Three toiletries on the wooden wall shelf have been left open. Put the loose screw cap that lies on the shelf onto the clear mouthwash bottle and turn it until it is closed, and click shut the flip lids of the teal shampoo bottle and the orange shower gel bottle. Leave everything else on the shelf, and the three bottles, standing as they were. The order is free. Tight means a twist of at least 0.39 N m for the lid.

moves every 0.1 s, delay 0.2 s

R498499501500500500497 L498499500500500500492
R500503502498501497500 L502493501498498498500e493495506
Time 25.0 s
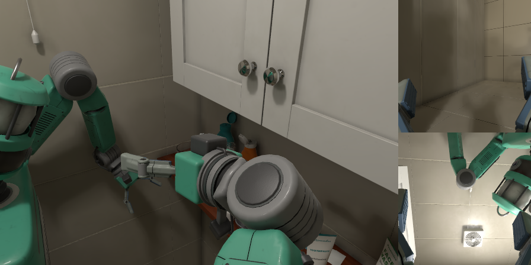C526 R486557352443519580418485445116e483587243 L452670466561578483433538436116e415550443

R504510504495502493491 L509484502496495496481e482488516
R508517507492503489500 L516473504493492493500e474483519
R511523510490504486486 L521465505491490491489
R513526510489505485500 L523462506489488489500
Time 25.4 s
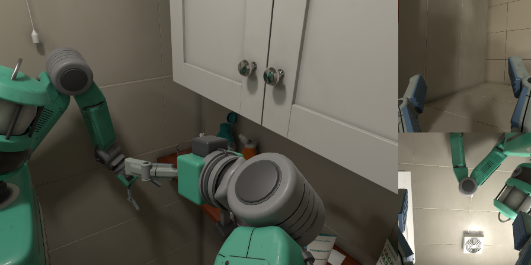C526 R487560353445526580416487447114e483586243 L455667467564575483438538432097e412548446

R514526509489505484495 L524461506489488489491
R514526509489505484500 L523461507489488489500
R514526510488505484495 L522461507489488489493
R514526510488505484500 L521461507489487489500
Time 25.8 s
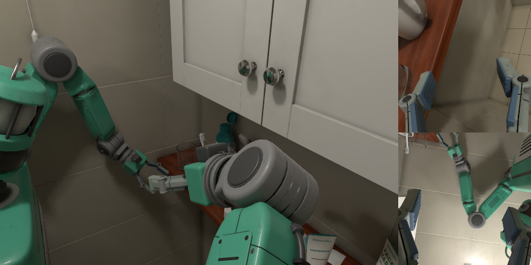C526 R493571357458548577412498453097e483582245 L465652469577562484455535418077e401541451

R514526509488505484494 L520462507489487489493
R514526509489505484500 L519462508490488488500e489494496
R514526509489505483495 L519461508490488488494e491495495
R514526509488505483500e501487512 L519461509490488489500e492495495
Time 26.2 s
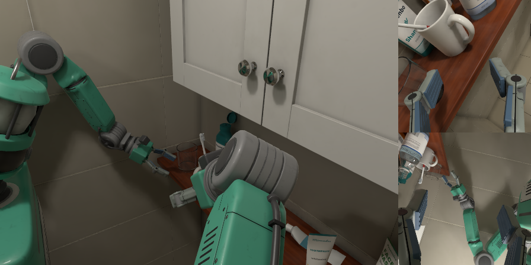C526 R499582360474566571410509458086e483576249 L473638471586550490473527408062e393537451

R513525509488505484495 L519461509489488489494
R514525509489505484500 L522461511489488489500
R514525509489505484495 L526460514490488489497
R514526509489505484500 L532460517491489490500
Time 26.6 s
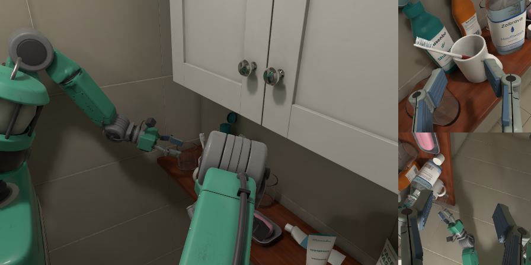C526 R507594364497581558411524462076e483570253 L482621475594533500495514401050e388535449

R514525509488505484495 L535462520493491492500
R514525509489505484500 L539467522495495495500
R514524510489505484496e498479528 L540472524498497497500
R512523509490505485500e499482528 L536477524
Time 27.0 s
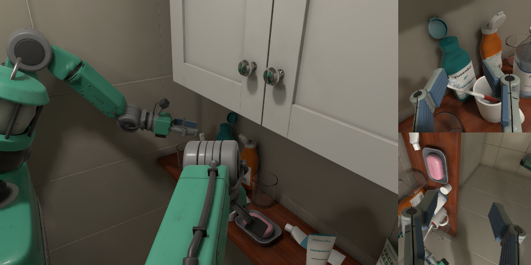C526 R513605367520588543415538463066e481562261 L497605482597522510510502401047e388534449

R511519507491504487500 L530482519
R506511504494502491500 L518488513500500500500
R501503501 L506494505
R498499499
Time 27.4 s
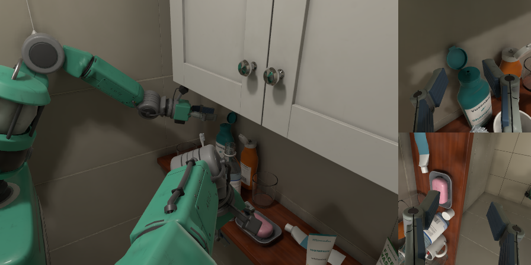C526 R519615371539587530421548462062e480553272 L511597491597521512512500401047e393538455

hold
hold
hold
R498498501 L498499501
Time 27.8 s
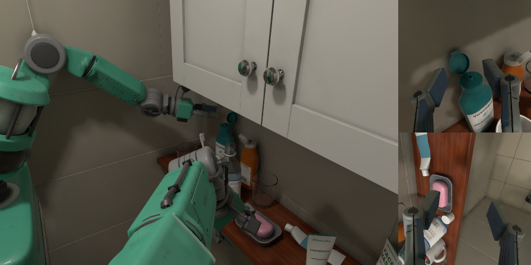C526 R519615370541587529422550461062e480552273 L512596491597521512512500401047e393539456

R497497501 L497498501
hold
R497497501
hold
R497498501
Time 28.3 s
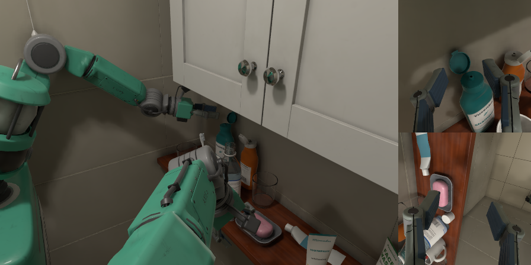C526 R519615371541587529422549462062e480552274 L512596491597521512512500401047e393539457

L497499501500500500497
L499500502496498499500
L502501504491496497500
L506503505486495495500
L508504507483494494495
L509506509482493494500
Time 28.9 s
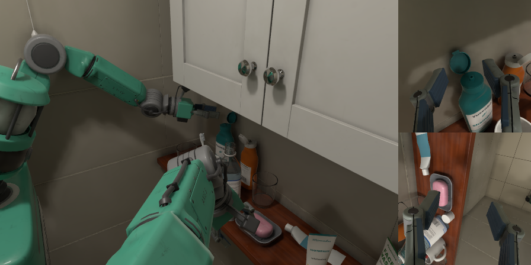C526 R519615370541587529422550462062e480552274 L513597491597520513514494401047e394539457

L509506511482493494500
L508507511481493494500
L507504510482493494500
L507503505484494495500e514508498
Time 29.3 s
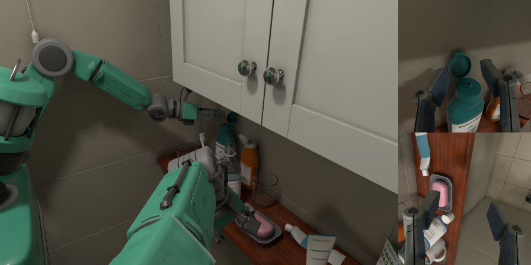C526 R519615370541587529422550462062e480552274 L517598493597516517521473406042e398542460

L509502502487495496497e517508492
L511502501491496497500e519509491
L512502502e517509494
L508501502e512508497
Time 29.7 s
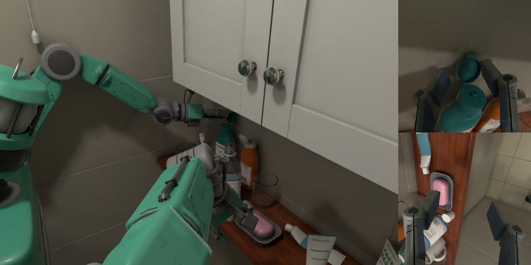C526 R518615372541587529422550461062e480552274 L521601497596514522526448419042e402545461

Le507505500
hold
L497498501
hold
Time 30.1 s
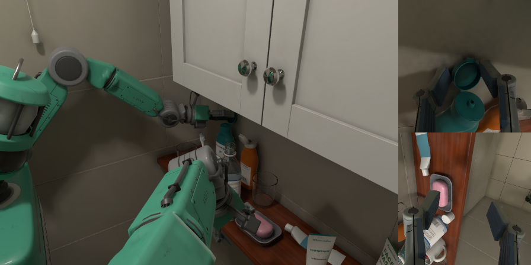C526 R519615371541587529422549461062e480552273 L525602497596514524527445421039e406547458

hold
hold
hold
hold
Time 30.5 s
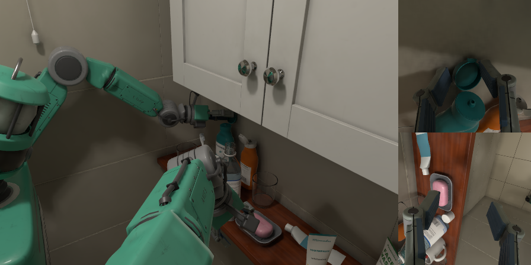C526 R519615371541587529422549461062e480552274 L525602497596514524527445421039e406547458

hold
L498498500
L498497500
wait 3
L500499501498502499500
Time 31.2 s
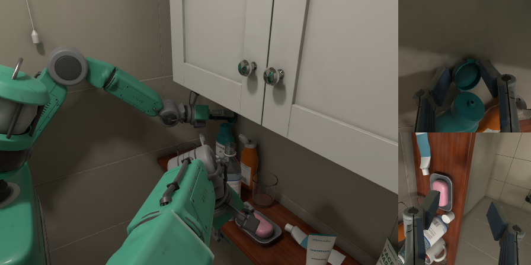C526 R519615371541587529422549461062e480552274 L525602497596514524527445421039e406547458

L501499502496503498500
L499496503497502498500
L498492502
L497488499
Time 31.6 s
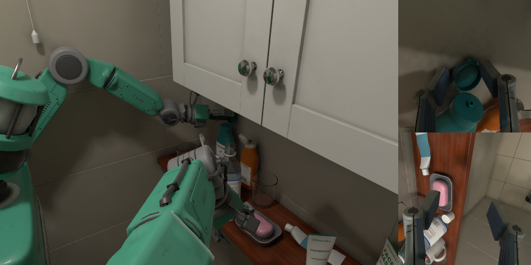C526 R519615371541587529422549461062e480552274 L526602498597513521525442423039e405548461

L496488497
L495489497
L494491496
L493492495
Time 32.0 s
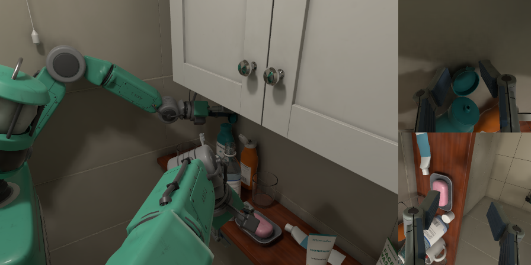C526 R519615371541587529422549461062e480552274 L525598497597513521524442423039e403547462

L492494494
L492495494
L492496494
L494498496
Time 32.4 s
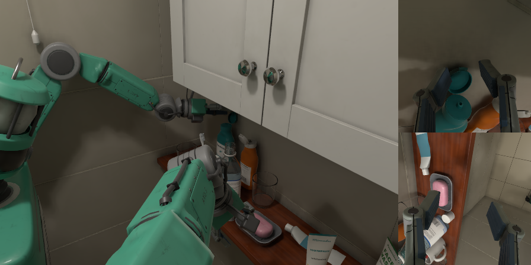C526 R519615371541587529422549461062e480552274 L523596495597512521524441423039e401544460

hold
hold
hold
L496500497504501503500
L495502492509503506500
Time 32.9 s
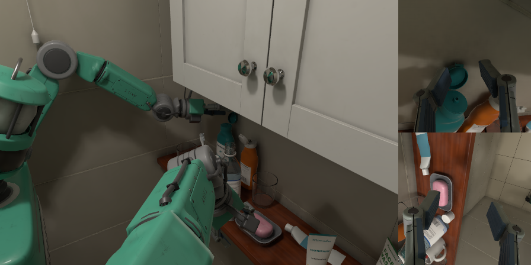C526 R519615371541587529422549461062e480552274 L521595494597513521524442422039e400543458

L493504488514504508500
L493506487516504509500
L493506487516504510500
L493505487516504510500
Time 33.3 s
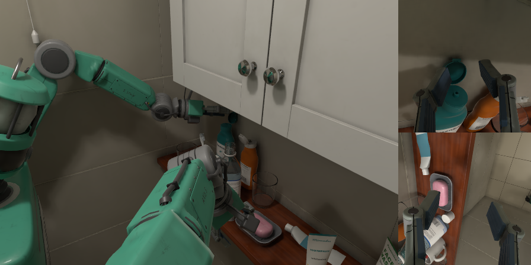C526 R519615371541587529422549461062e480552274 L521596492597516519525449417039e400542455

L492506487516504510500
L492506487516504510500
L493507488515503510500
L495508490514503509500
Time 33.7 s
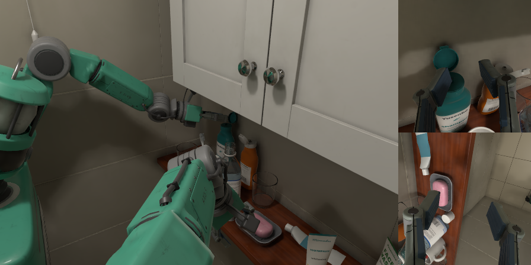C526 R519615371541587529422549461062e480552274 L518600485595526519525477406039e400540446

L498511494510502506500
L501514500505501503500
L504510504
L506504506
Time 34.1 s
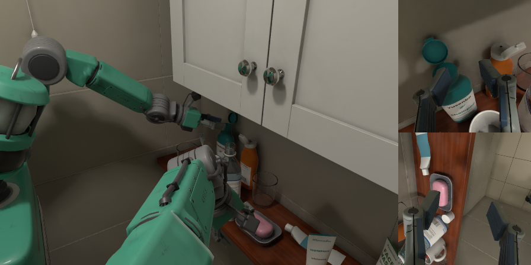C526 R519615371541587529422549462062e480552274 L516604481592533521522498403039e402540437

L507499507
L506498506
L503497504
hold
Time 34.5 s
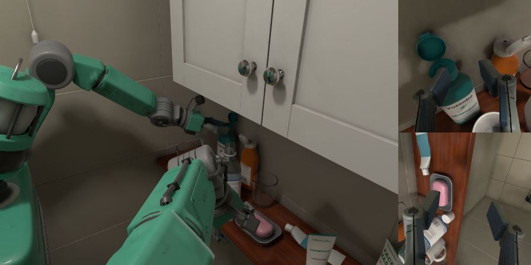C526 R519615371541587529422549461062e480552274 L519607483592534521522500402039e405542439

L495499498
L492499496
L490496496
L490492498500500500503
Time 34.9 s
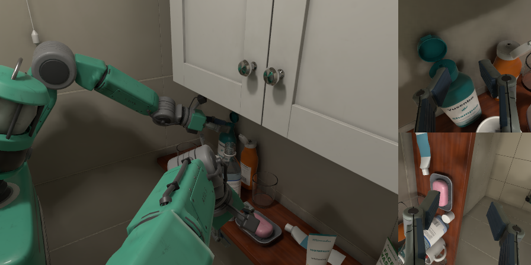C526 R519615371541587529422549461062e480552274 L520607484592534521522500403039e406542439

L492485504500501498500
L496482511501502496506
L502485519502504491500
L506492524502505487503
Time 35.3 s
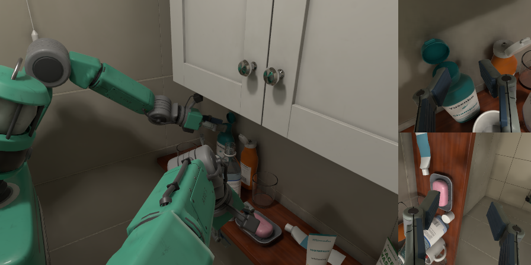C526 R519615371541587529422549461062e480552274 L517604483592533520522499402041e403540439

L508498524502505486500
L506498520502504488500
L502498511502503493500
L499497504501501497500
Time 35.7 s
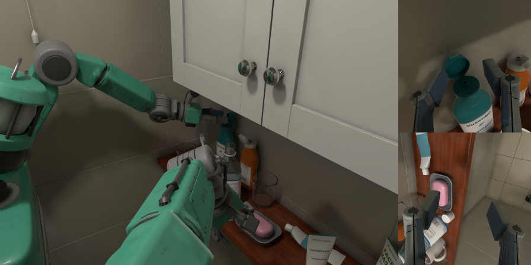C526 R519615371541587529422549461062e480552274 L520600491597519515516499401048e405543447

hold
L498498499
hold
hold
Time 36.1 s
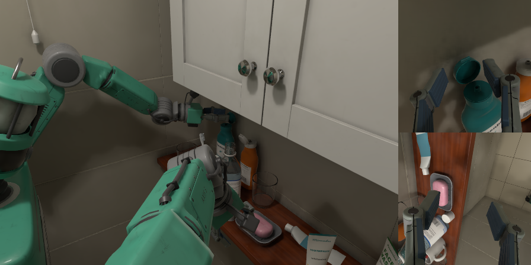C526 R519615371541587529422550461062e480552274 L521600494598512513513500401048e407545451

hold
L498499500
hold
L499499500
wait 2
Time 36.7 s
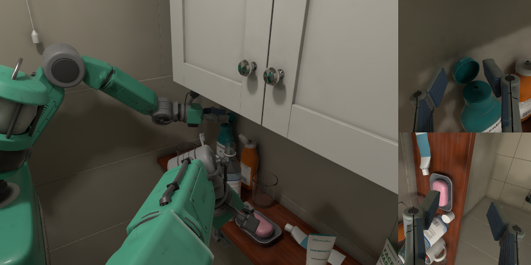C526 R519615371541587529422549461062e480552274 L521600494598512513513500401048e407545450

L500488499500498497500
L503479497501497495500
L509480493501497496500
L515489489
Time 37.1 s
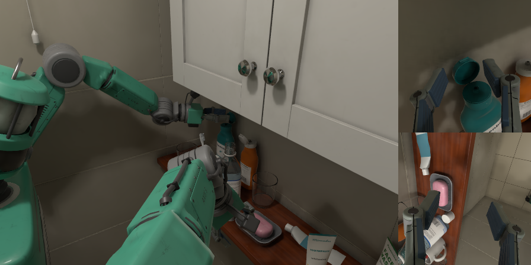C526 R519615371541587529422549461062e480552274 L521599494598511514514500401048e407545450

L518496488500499499500
L517499489500500499500
L510499493
L502498497
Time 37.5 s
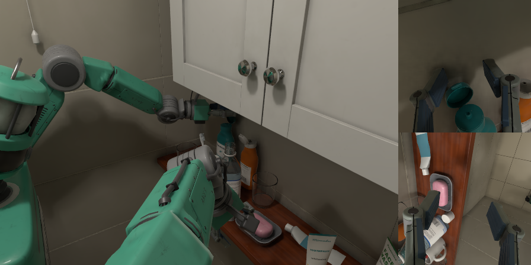C526 R519615371541587529422549461062e480552274 L527594490598507517517500401048e410546444

R497498501 L496501499
L493504499
L491504497500500501500
L489504496499500502500
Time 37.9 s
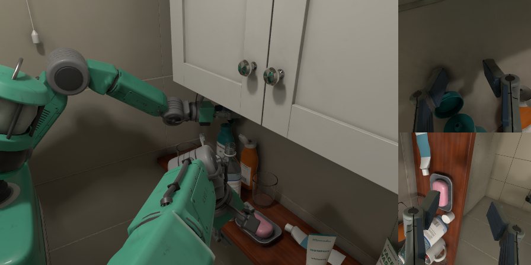C526 R519615371541587529422549462062e480552274 L530595487598507517517500401048e412547443

L488504494499500505500
L486504494499500507500
L486505494498500509500
L487508495498500509500
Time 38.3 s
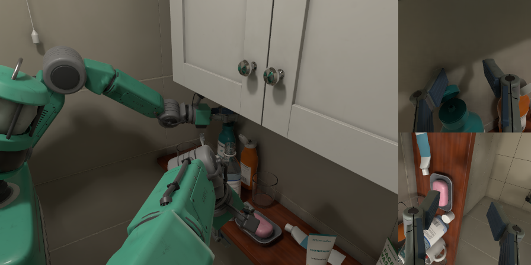C526 R519615371541587529422549461062e480552274 L527597486598510517517500401048e410546441

L488509497499500508500
R499498501499499499500 L490511498499500507500
R499498501496492497500 L493511499
R498498500491482494500 L496512499
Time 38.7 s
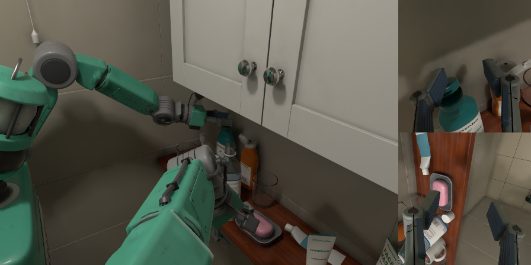C526 R519615371541587529422549461062e480552274 L522600483596522517517500401048e406543441

R498499500485469490500e509508499 L497512500
R498499501481460486500 L498515500
R500499501479455485500 L499519501
R500499502479454485500e509510498 L499521502
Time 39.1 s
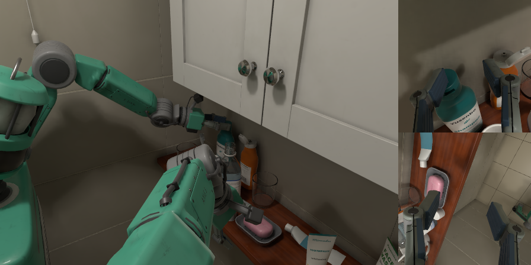C526 R519615371541587528438549439062e481553274 L521603483596524517517501401048e406543441

R501499503479454485500 L499514502
R501500503478454485500e509511498 L500504502
R501499504478455484500 L499493503
R499499503479455485500 L493485501497500502496
